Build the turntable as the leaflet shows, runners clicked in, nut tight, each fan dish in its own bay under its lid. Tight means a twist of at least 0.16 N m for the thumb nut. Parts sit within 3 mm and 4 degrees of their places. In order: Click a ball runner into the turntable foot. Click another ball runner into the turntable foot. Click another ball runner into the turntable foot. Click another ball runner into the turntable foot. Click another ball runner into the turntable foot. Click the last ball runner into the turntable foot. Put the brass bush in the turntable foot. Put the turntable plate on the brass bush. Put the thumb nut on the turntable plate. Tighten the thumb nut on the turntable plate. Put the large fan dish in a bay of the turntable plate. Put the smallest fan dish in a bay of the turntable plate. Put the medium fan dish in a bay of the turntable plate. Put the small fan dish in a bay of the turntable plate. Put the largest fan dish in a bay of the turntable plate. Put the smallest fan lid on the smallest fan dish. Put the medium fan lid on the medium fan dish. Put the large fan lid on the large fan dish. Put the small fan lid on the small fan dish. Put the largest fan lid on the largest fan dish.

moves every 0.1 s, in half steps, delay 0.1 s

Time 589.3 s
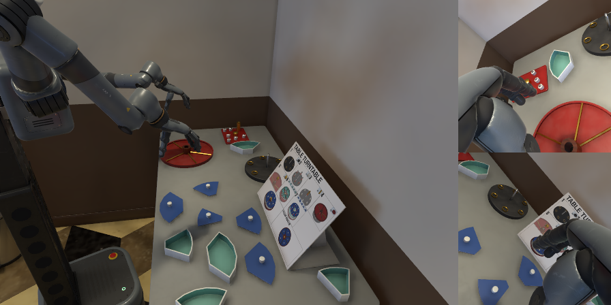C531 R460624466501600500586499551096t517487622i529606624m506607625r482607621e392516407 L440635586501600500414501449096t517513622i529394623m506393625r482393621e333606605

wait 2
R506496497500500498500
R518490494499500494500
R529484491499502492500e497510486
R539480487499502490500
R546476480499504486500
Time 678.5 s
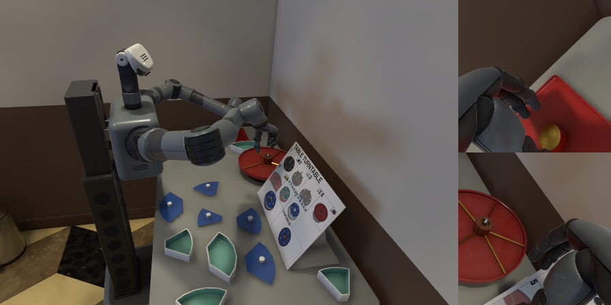C531 R541646513500600501578499563056t517511624i527583625m506583625r487540566e486591413 L516695660500600499501499400052t517488624i527419625m506419625r487460567e426626633

L500528498t500495500i500505500m500506500
L500530500t500496500i500505500m500506500
L500524500t500496500i499505500m500506500
L500516498502500500500t500496500i499506500m500506500
Lt500496500i499506500m500506500
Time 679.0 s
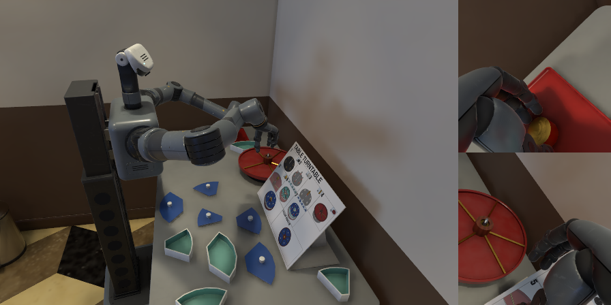C531 R541646513500600501578499563056t517511624i527583625m506583625r487540566e486591413 L516702659500600499501499400037t517481624i526427625m506429625r487460567e427630633

L498502500t500495500i499506500m500506500
Lt500495500i499506500m500501500
Lt500497499i500502499m500502499
Lt501491498i500504499m500505498r500500498
Lt501486497i499507498m500508497r500500497
L500500500t501489498i500506499m500506498
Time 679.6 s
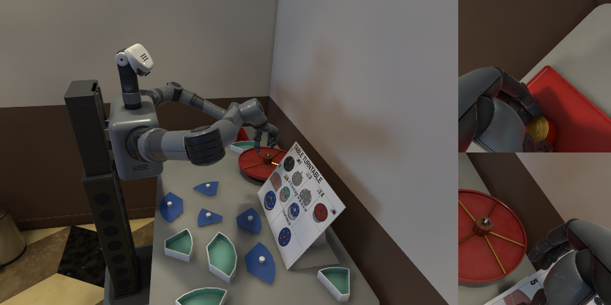C531 R541646513500600501578499563056t517511624i527583625m506583625r487540566e486591413 L516703659500600500501500400028t517477624i525433625m506434625r487460566e427630632

Lt501488498i499507499m500506498r500500497
Lt501487497i499507498r500500497
L500496500m500507498r500500497
L500480500r500500497
L500458500r500500497
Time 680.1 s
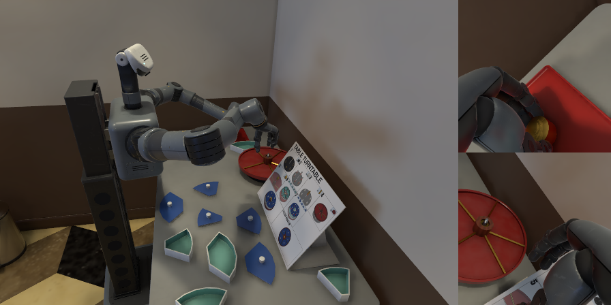C531 R541646513500600501578499563056t517511624i527583625m506583625r487540566e486591413 L516703659500600500501500400027t517477624i525433625m506435625r487460561e427630632

L500436500t501486497
L500428498t501485497i499507498m500507497r500499498
L502436500t501483496i499508498m500508497
L500456500r500499499
L500476500r500499499
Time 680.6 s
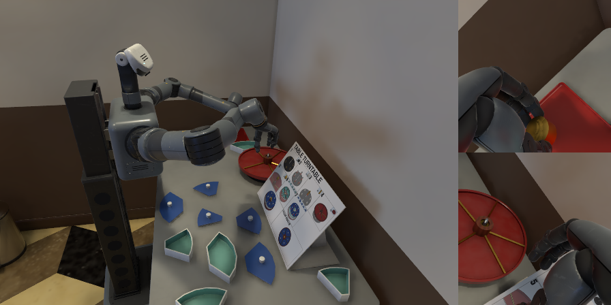C531 R540646513500600501578499563056t517511624i527583625m506583625r487540566e486591413 L516687659500600500501500400027t516477624i525433625m506435625r487459558e425625634

Lr500499499
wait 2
B500500499
B501500489
B502500472
R502500496 L504498496 B503500453
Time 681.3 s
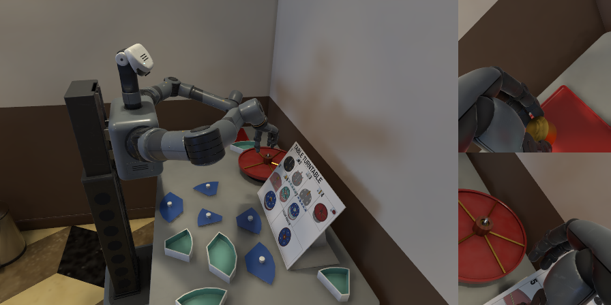C531 R541646512500600501578499563056t517511624i527583625m506583625r487540566e485591413 L517686659500600500501500400027t516477624i525433625m506435625r486458557e426623634

B504500441
L503496494 B504500437
B504500441
R496500500 B503500453
B502500471
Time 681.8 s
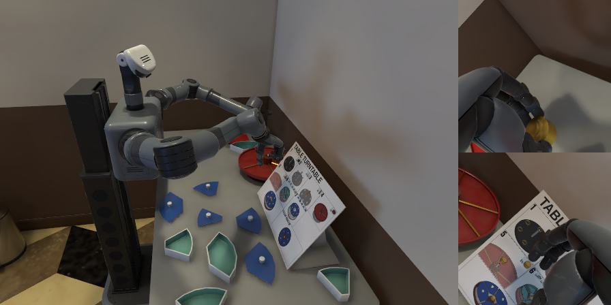C531 R541646483500600501589499546056t517511624i527583625m506583625r487540566e467591398 L548685631500600500481500402027t516477624i525433625m506435625r486458557e453624626

R498498504 L496500504
R501498506 L497500506
hold
hold
hold
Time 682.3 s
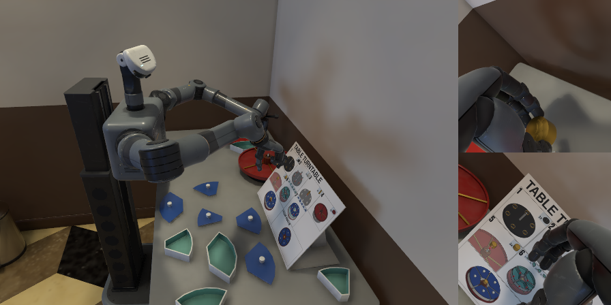C531 R540646477500600501591499541056t517511624i527583625m506583625r487540566e462591395 L555686625500600500476500403027t516477624i525433625m506435625r486458557e460624623

hold
hold
hold
L499482488500496500500
L499468470500488500500
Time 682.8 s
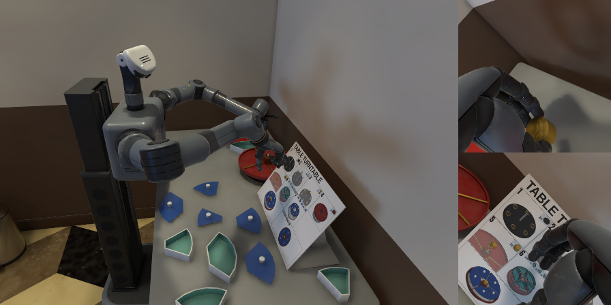C531 R540646477500600501591499541056t517511624i527583625m506583625r487540566e462591395 L554686625500600500476500403027t516477624i525433625m506435625r486458557e460624623

L501468444500478500500
L502478424500472500500
L503482413500468500500
L502484409502464500500
L500484410500464502500e556498449
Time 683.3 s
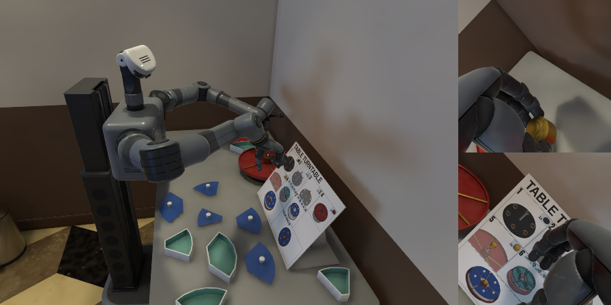C531 R540646477500600501591499541056t517511624i527583625m506583625r487540566e462591395 L555679609501600500496500400027t516477624i525433625m506435625r486458557e468625618

L500484408500464502500e556474445
L500482408500464500500t503483496r500499500e551462443
L500482408500466500500e551460439
Re498500500 L500482410500466500500e547460434
L501484414500466502500e542458428
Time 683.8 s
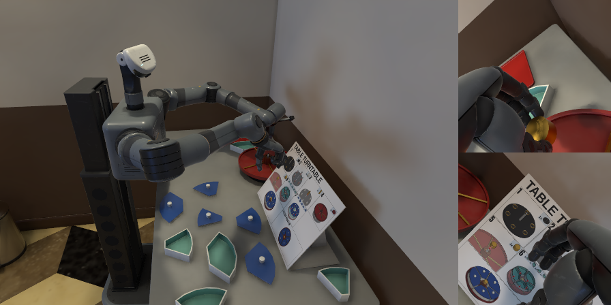C531 R540646477500600501591499541056t517511624i527583625m506583625r487540566e462591395 L555675584501600500529500404026t517477624i525433625m506435625r486457557e482619603

L501484418500468502500e536458427
L500486426500470500500e528466433
L499498446500480500500e520478448
L499510466500488500500e511488465
L501510486498494500500e505496484
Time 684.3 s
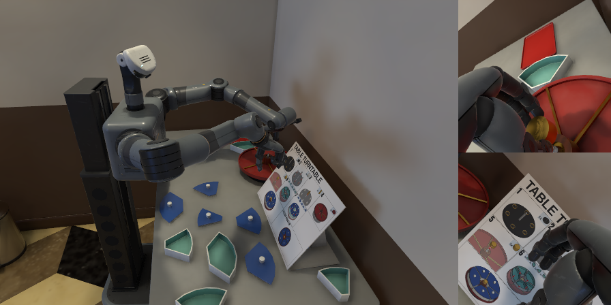C531 R540646477500600501591499541056t517511624i527583625m506583625r487540566e462591395 L555672564500600501554501416026t517477624i525433625m506435625r486457557e490610585

L500502498e502496496
hold
hold
Lt501483496i499509498
L500500500
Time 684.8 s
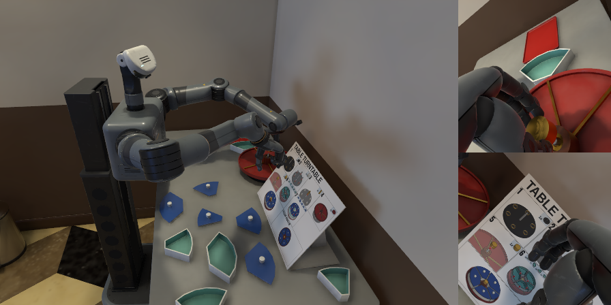C531 R540646477500600501591499541056t517511624i527583625m506583625r487540566e462591395 L555674562500600500556500417026t517477624i525433625m506435625r486457557e491610583

L498508500
L494524499e500496498
L492532499e500492496
L496528498e499494494
L498520500e502502496
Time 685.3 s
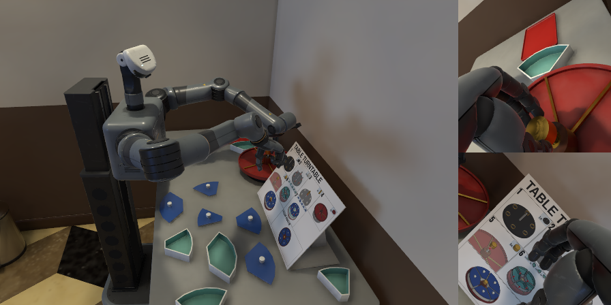C531 R540646477500600501591499541056t517511624i527583625m506583625r487540566e462591395 L554678562500600500556500417026t517477624i525433625m506435625r486457557e491609583

hold
hold
hold
hold
L498504502500528500500e493472507
L498504502498558500500
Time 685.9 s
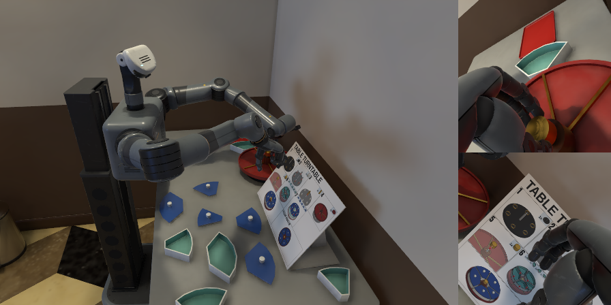C531 R540646477500600501591499541056t517511624i527583625m506583625r487540566e462591395 L554680562500600500556500417026t517477624i525433625m506435625r486457557e491609582

L498504502498582500500e477460540
L498504502498596500500t500483496
L498504502498604500500
R500500502 L498504500500604500500
L498504500500604500500
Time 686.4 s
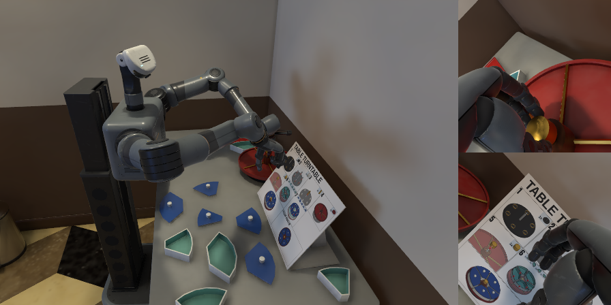C531 R540646477500600501591499541056t517511624i527583625m506583625r487540566e462591395 L554680562500600499485499401026t517477624i525433625m506435625r486457557e485599593

L498504500498604502500
R500500500 L498506498498606502500
L498506496498606500500
L496506496498604500500e442498553
L496506498498604500500
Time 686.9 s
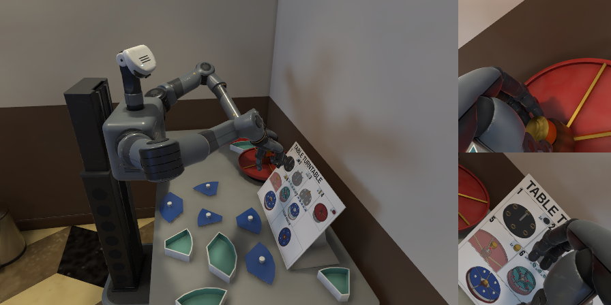C531 R540646477500600501591499541056t517511624i527583625m506583625r487540566e462591395 L555680562500600500410500456026t517476623i525433625m506435625r486457557e471598611

L496506498498594500500
L496506498496584502500
L496506498498576502500e496478494
L496506498498568502500
L496506498500560502500
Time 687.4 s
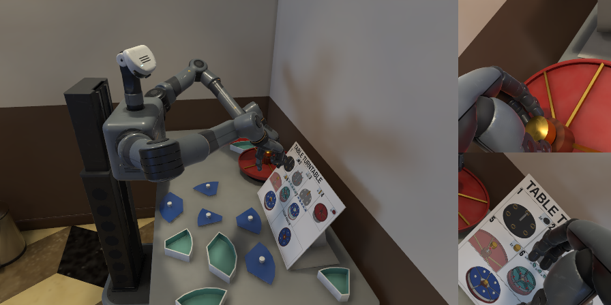C531 R540646477500600501591499541056t517511624i527583625m506583625r487540566e462591395 L555680562500600500407500537026t516476623i525433625m506434625r486457557e463595617

L496506498500556502500e508528505
L496506498500560502500e508562517
L496506498498570502500e511578515
L496504498498578502500
L496504498498588502500
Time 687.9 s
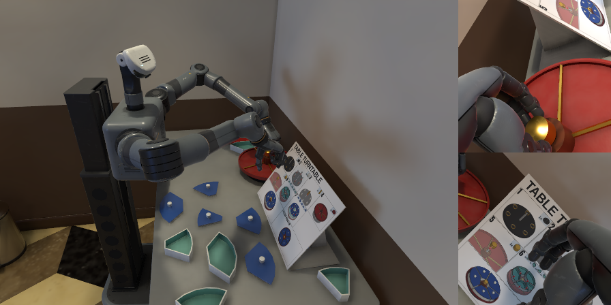C531 R540646477501600501591499541056t517511624i527583625m506583625r487540566e462591395 L555680562500600501441499581026t516476623i525433625m506434625r486457557e465604618

L494504499498598502500
R500500500 L494504501498604502500
L496504500498606502500
L496502500500598502500e567526416
L496502500500586502500t503484496
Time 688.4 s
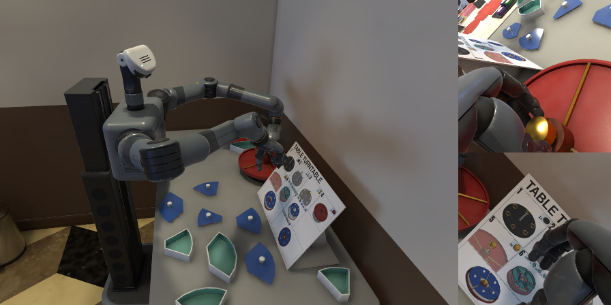C531 R540646477500600501591499541056t517511624i527583625m506583625r487540566e462591395 L554680562501600500525500597026t515476623i525434625m506435625r486457557e479617606

L496502500500554502500
L496502500500524502500
R498498502
hold
Lt502485497i500507498m500505498
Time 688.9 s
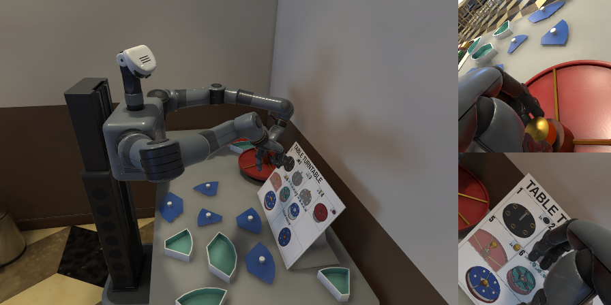C531 R540646477500600501591499541056t517511624i527583625m506583625r487540566e462591395 L554680562500600500562500578026t516477623i525434625m506435625r486457557e487619594

L498506498t501494499i500503499m500502499
L500510496t500501500i500499500m500499500
L502510496500498500500t500501500
L502508496500494500500t500501500i500498500m500498500
L500502498500474500500t500501500i500497500m500497500
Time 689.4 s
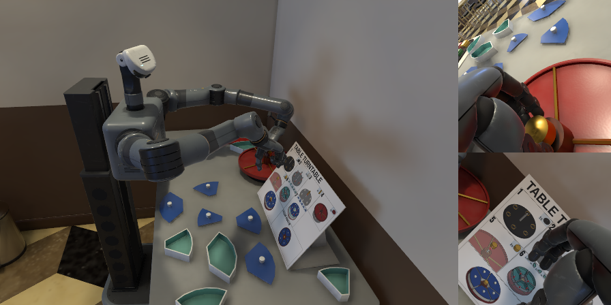C531 R540646477500600501591499541056t517511624i527583625m506583625r487540566e462591395 L554682561500600500561500579030t516480624i525433625m506435624r486457557e487620594

L498500500500450500500t500504500i501495500m500494500e472486549
R498498500 L498498502500426500500t500506500i501492500m500491500r500502504
L498498502500406500500t501505500r500501505
L498498500500396500500t501501500i500497500r500501505e429462580
L498500500500396500500t501497500r500501505
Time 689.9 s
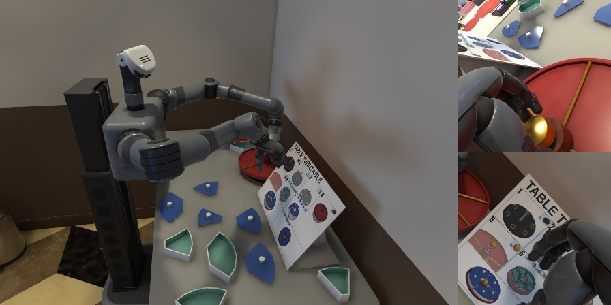C531 R540646477500600501591499541056t517511624i527583625m506583625r487540566e462591395 L554682561499600501504499600045t517485624i526425625m506425624r487458561e478617607

L500498500500404498500r500501504
L500500500500412498500r500501504
L500498500500420498500t500499500e467442513
L500498500500428498500
L500496500500436498500
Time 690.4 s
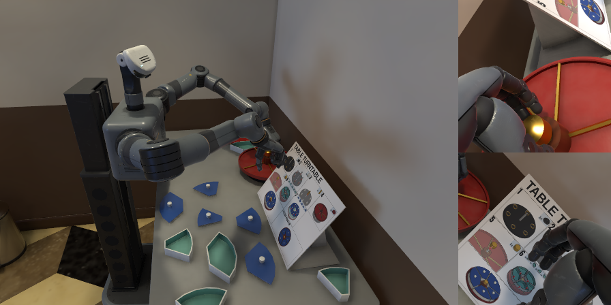C531 R540646477500600501591499541056t517511624i527583625m506583625r487540566e462591395 L554682562499600501430499571041t517482624i526425625m506424624r487460566e465604618

L498500498500440498500
L500500500502434498500e494494503
L502500500500426498500
L502498500500422498500
L500498500500412500500
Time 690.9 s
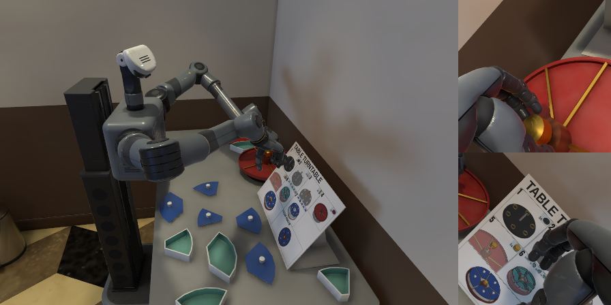C531 R540646477500600501591499541056t517511624i527583625m506583625r487540566e462591395 L554682562499600500401499517041t517482624i526425625m506424624r487460567e463600618

L502498500502400500500e542508470
L502498502502396500500
L500498502502396500500e560502445
L498498500502396500500
L498498500504396500500
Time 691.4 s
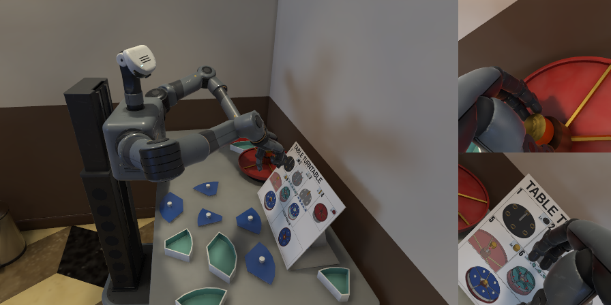C531 R541646477500600501591499541056t517511624i527583625m506583625r487540566e462591395 L554681562500600499426499432041t517482624i526425625m506424624r487460567e473603610

L498500500502396502500e556514427
L498500500502396502500
L498498500502398502500
L496500498500400504500e536514431
L496502498500408504500e528488425
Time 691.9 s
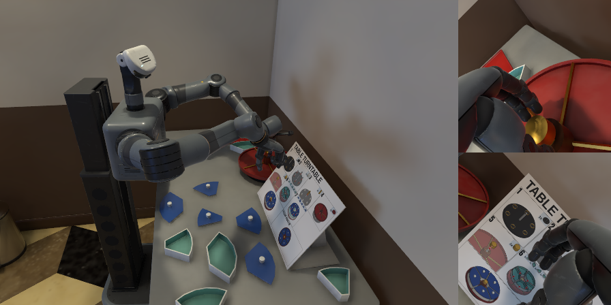C531 R540646477500600501591499541056t517511624i527583625m506583625r487540566e462591395 L554681562501600500513499401041t517482624i526425625m506424624r487460567e487607593

L498498498500424502500e522476430
L500496498500456500500
hold
hold
hold
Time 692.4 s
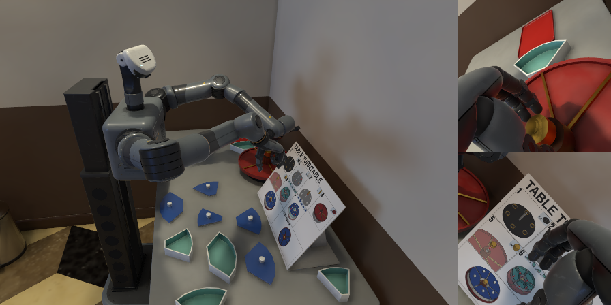C531 R540646477500600501591499541056t517511624i527583625m506583625r487540566e462591395 L554681562501600499555499416041t517482624i526425625m506424624r487460567e491605580

hold
Li500501500
Lt500495500i499505500m500505500
hold
Lt500495500i499505500m500505500
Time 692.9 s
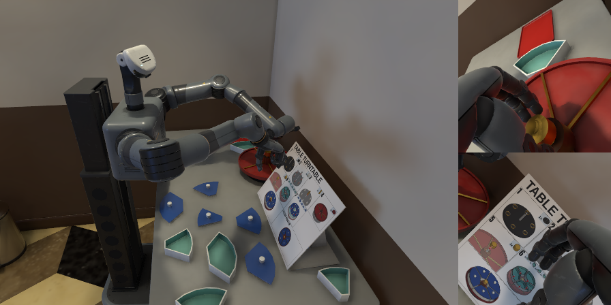C531 R540646477500600501591499541056t517511624i527583625m506583625r487540566e462591395 L554681562500600499555499416037t517480624i526428625m506427624r487460567e491605580

Lt500501500i499506500m500505500
Lt500501500i499506500m500505500
Li499506500m500505500
Li500500499m500505500
Lm500505500
